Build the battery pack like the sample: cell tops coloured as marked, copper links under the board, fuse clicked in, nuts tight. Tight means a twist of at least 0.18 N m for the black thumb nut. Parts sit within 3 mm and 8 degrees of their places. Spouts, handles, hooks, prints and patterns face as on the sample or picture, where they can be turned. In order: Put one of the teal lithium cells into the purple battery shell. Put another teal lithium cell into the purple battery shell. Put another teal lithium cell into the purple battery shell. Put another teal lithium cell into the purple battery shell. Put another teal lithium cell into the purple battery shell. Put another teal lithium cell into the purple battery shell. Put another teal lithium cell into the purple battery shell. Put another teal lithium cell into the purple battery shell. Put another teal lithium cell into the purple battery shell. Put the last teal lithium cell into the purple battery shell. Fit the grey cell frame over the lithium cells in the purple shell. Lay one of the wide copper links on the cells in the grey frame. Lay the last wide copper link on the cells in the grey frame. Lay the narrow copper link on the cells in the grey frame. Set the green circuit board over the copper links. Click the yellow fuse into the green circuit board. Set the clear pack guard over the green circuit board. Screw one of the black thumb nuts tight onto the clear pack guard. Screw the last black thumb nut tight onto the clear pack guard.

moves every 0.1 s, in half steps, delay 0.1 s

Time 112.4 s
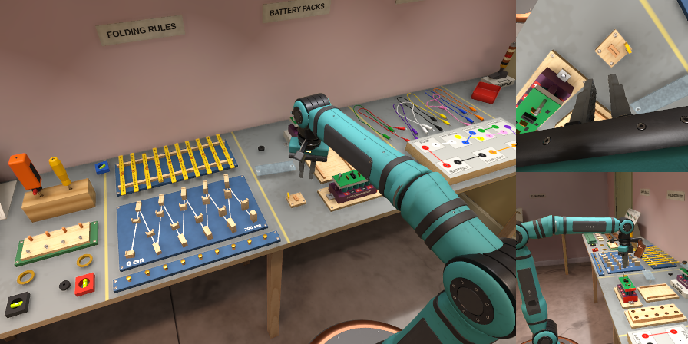C542 R531678437501600500401501512019

R458568491500472502500
R482554494500490502500
R496532498
hold
hold
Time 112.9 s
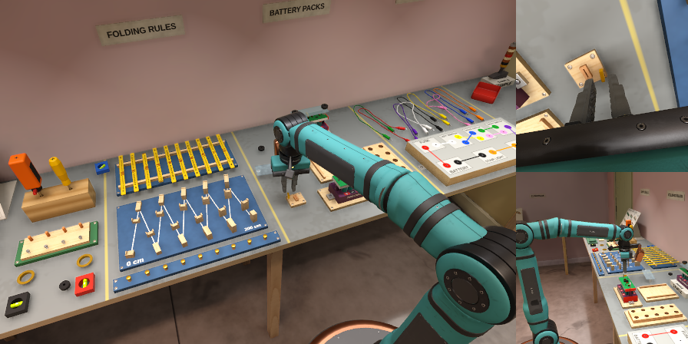C542 R520691435500600500401500486019

hold
hold
R500514498
R500530498500502500500
R500536498
R500530498
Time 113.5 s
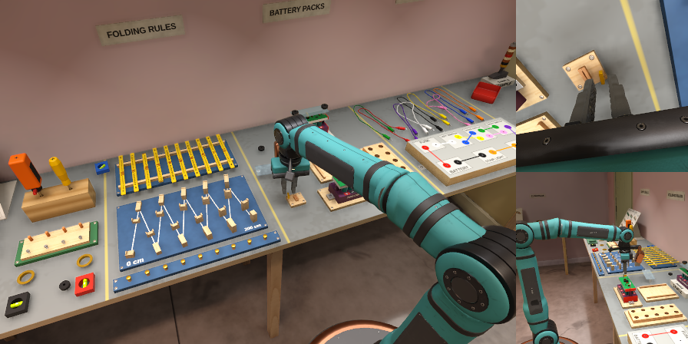C542 R520693435500600500401500487019

R502516498
R502508498500500500481
hold
R500498498
hold
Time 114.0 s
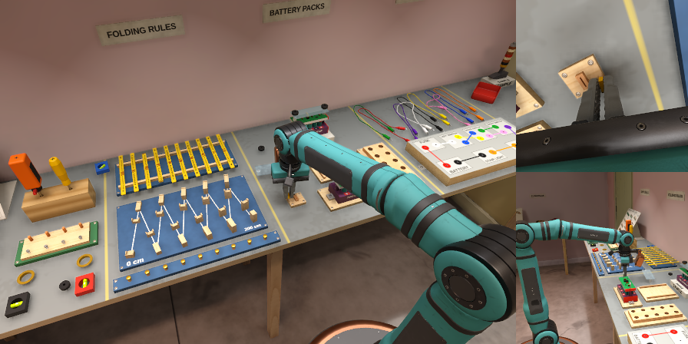C542 R520698435500600500401500487005

R500494498
R500480498
R502460498
R508432499
R524410501500498500500
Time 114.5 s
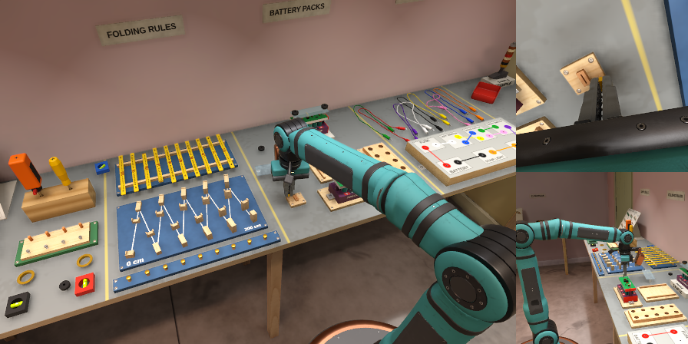C542 R520694435500600500401500487004

R562404506500492500500
R603414511500486500500
R635426515500482500500
R647434518500480500500
R646440516500480498500
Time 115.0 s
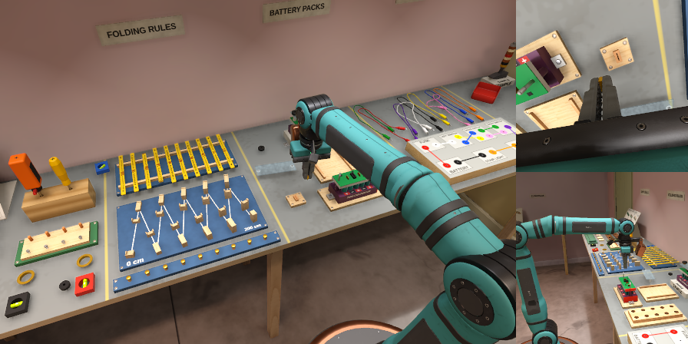C542 R537677437499600500402499480004

R638446516500480498500
R625462513500484498500
R613480513501486498500
R593508510501490498500
R573530508501492498500
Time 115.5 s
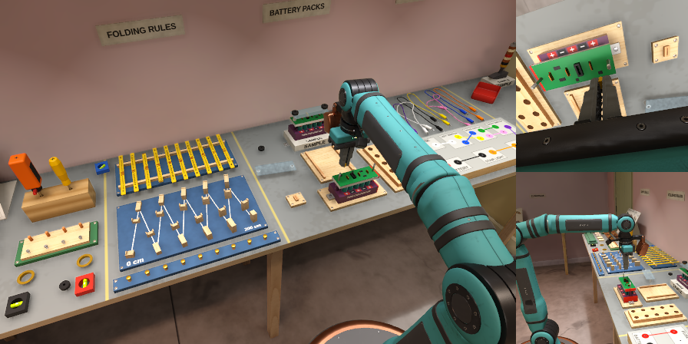C542 R564668441499600500405499468004

R545546503
R522548499
R507534498
hold
hold
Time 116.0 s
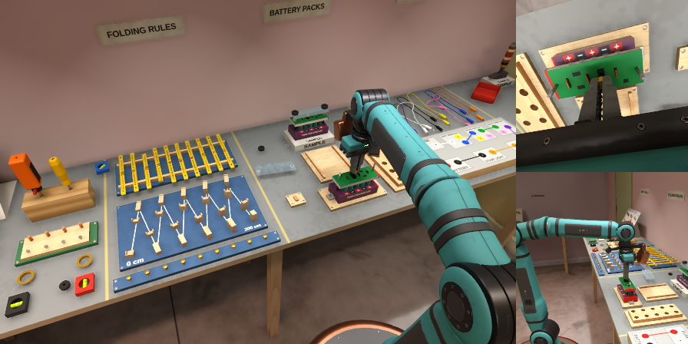C542 R572677442500600500406500465004

hold
R499502497
R499506497
R499510497
R501510498
R501514496
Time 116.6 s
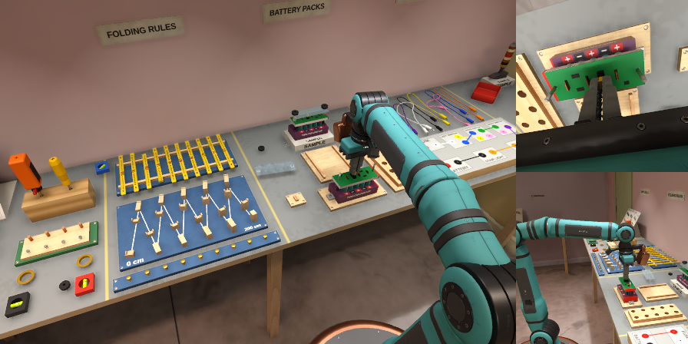C542 R571678442500600500406500465004

R501520496
R501526496
R501528498
R501528498
hold
hold
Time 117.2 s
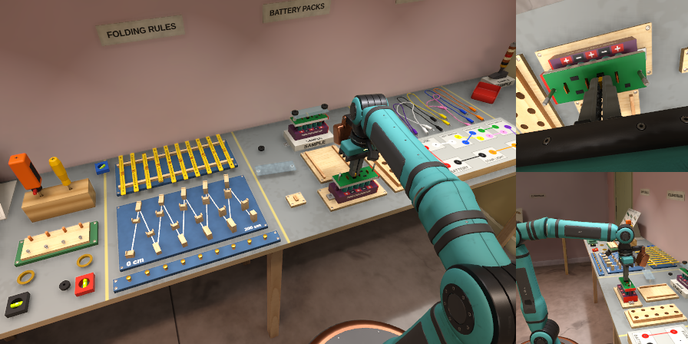C542 R571679442500600501406500465004

R501526498
R501520498
R501514498
R501508498
R501502498
hold
R501500498
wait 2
R501500498500500500511
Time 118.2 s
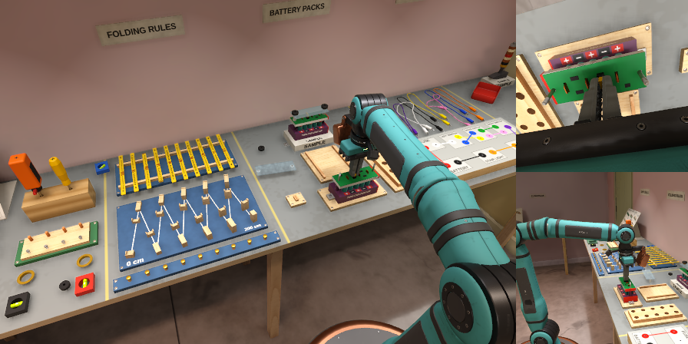C542 R571679442500600500406500465004

hold
hold
R501498496
R501490496
R501476496
R498458499500498500500
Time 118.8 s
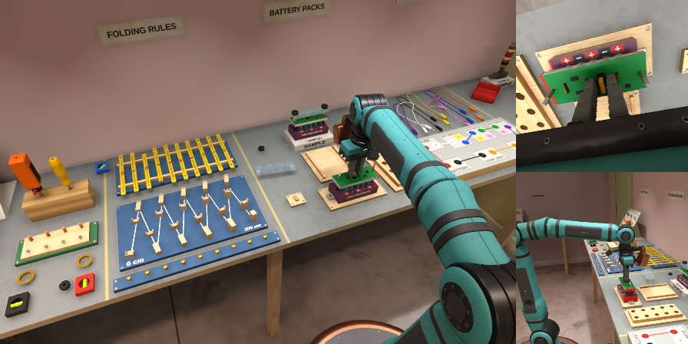C542 R572679442500600500406500465015

R491440501500496500500
R472444511500486500500
R442466523500470500500
R411498540500448500540
R385520551500426500540
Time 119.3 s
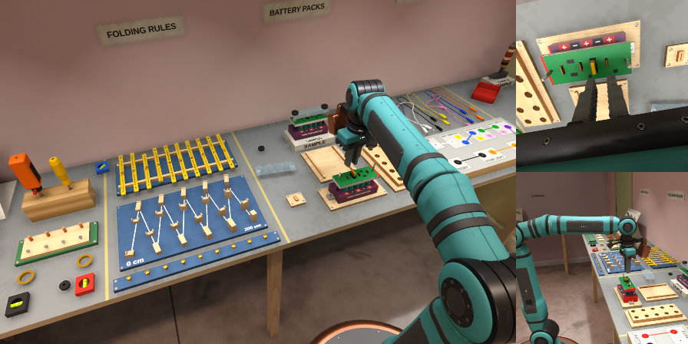C542 R566670444500600500410500456017

R373530556500410500540
R369534557502402501500
R368534557501402501500
R367534558500402503500
R365534559499402503500
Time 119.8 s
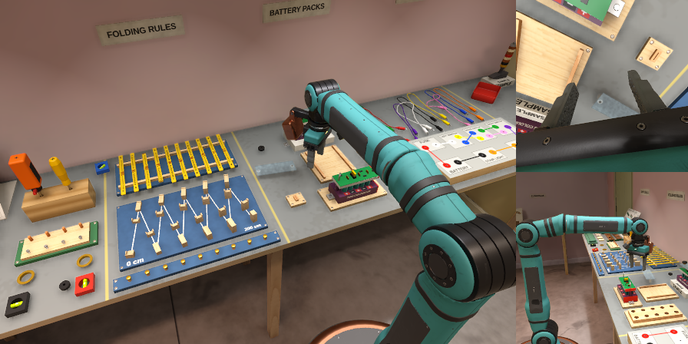C542 R540677456501600500455500411068

R367536559501402502500
R377540554500414502500
R398550545500434502500
R429554530500460502500
R462552515
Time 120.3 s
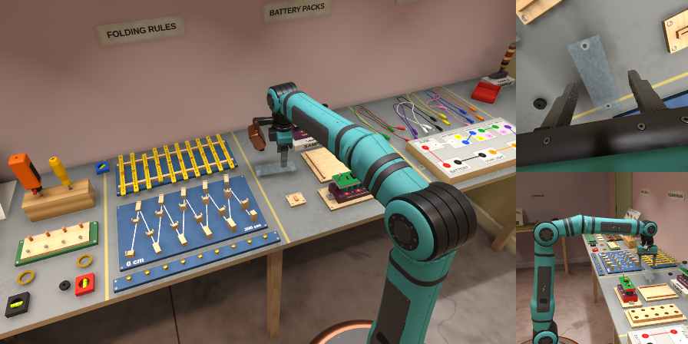C542 R514686468500600500516500401068

R487538504
R498520498502498500500
hold
hold
R500498498500500500500
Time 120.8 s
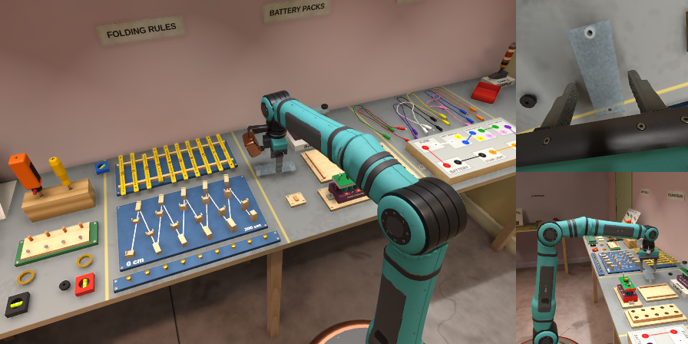C542 R511692469500600500521500402068

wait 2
R498512498
R497526497
R497532497
R498528500
hold
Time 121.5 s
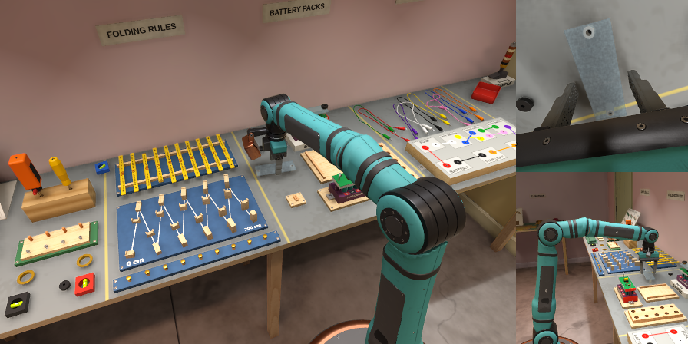C542 R510696469500600500521500402068

R500506498500500500479
hold
hold
hold
R500494498
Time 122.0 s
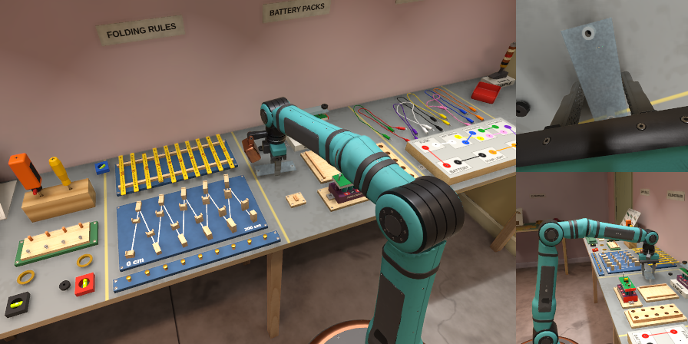C542 R510698469500600500521500402051

R500482498500500500495
R500464498
R503436497
R510414492
R541412482500498500500
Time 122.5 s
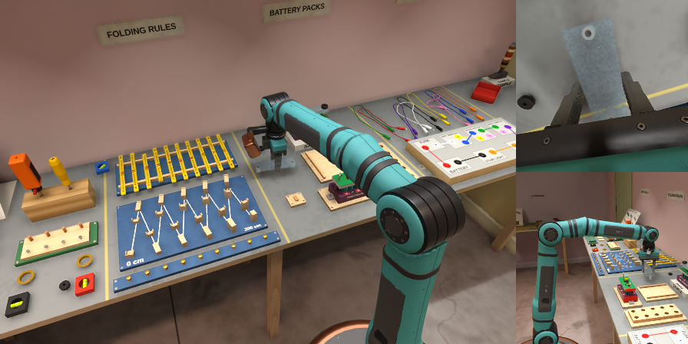C542 R511692469500600500521500402051

R575422467500496500500
R608438454500494500500
R627446444500492500500
R633450441500490500500
R636452441500490500500
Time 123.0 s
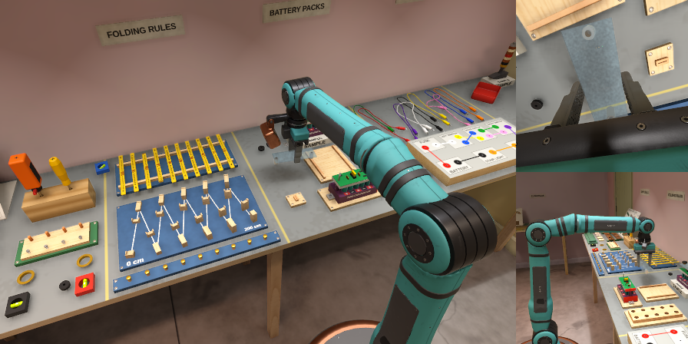C542 R529677462499600500525500403051

R636452441501490498500
R637454441499490498500
R636454440499490498500
R635456444499490497500
R622466448
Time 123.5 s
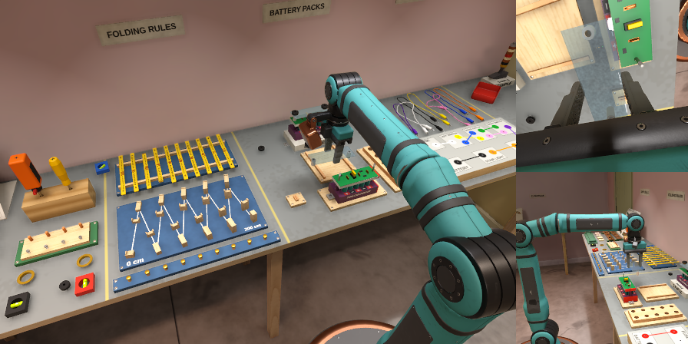C542 R557668450499600500532500405051

R602480457501496498500
R568506469
R536522483
R514524492
R503512497
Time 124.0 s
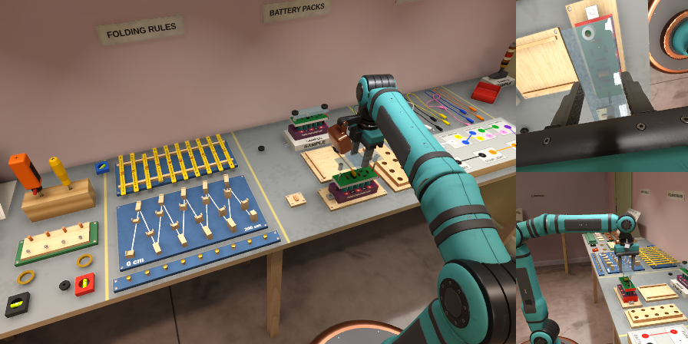C542 R574667443500600500534500406051

hold
hold
R503498499502498501500
R503500499
R503504499
R501506498
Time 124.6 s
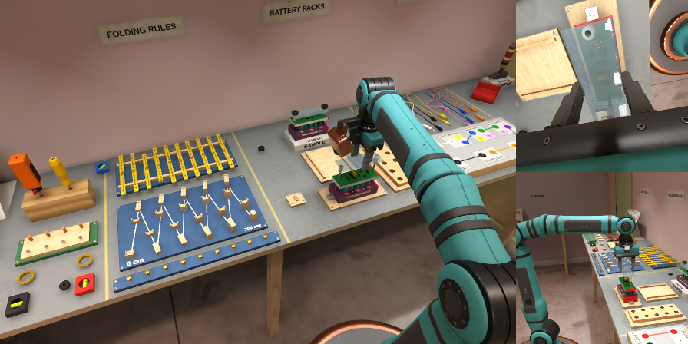C542 R574668443500600500535500406051

R501512498
R501516496
R501522496
R501524498
R501516498
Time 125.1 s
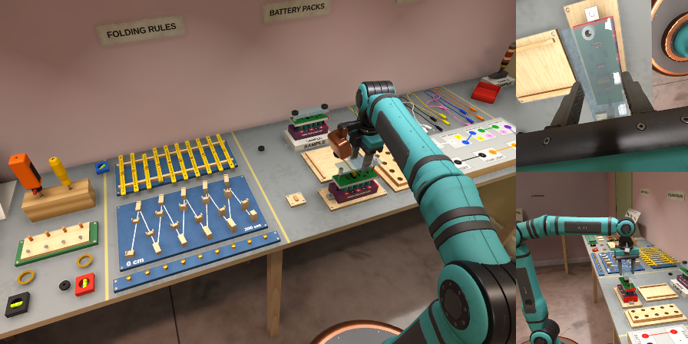C542 R574671443500600500535501406051

hold
hold
hold
R501508498
R499518497
R501524498
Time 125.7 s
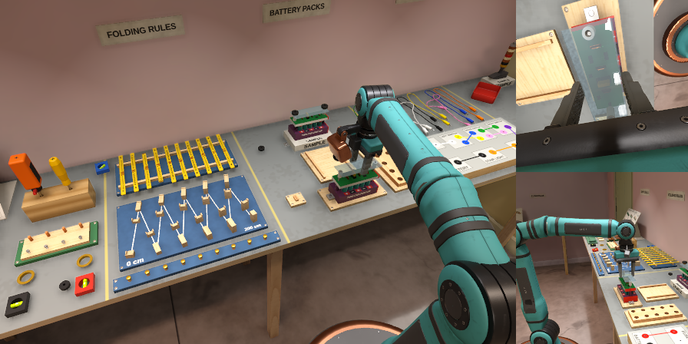C542 R574674443500600500535501406051

R501520498
R501512498
hold
hold
R501500498500500500510
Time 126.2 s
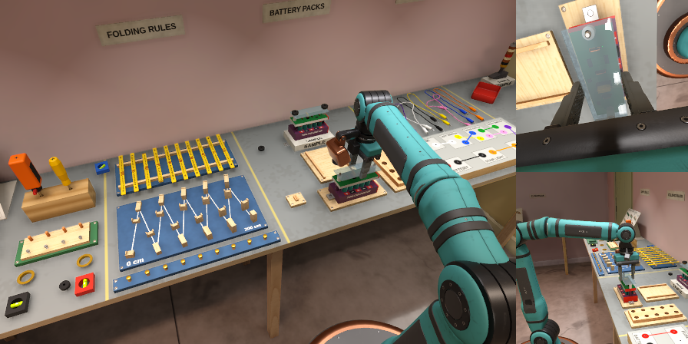C542 R574677443500600501535501406051

R501500498500500500509
hold
hold
R500494496
R499480497
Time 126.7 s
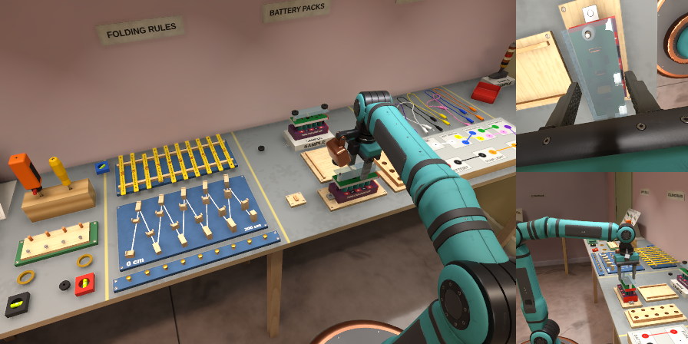C542 R574678443500600500535500406060

R496466500
R479458516
R456462533
R423480559
R398502579500500500480
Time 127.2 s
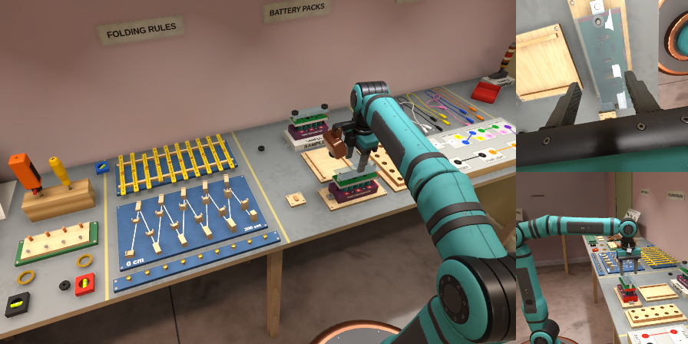C542 R570671446500600501535500406060

R380518592
R374526596
R374530596
R374530596
R374532596
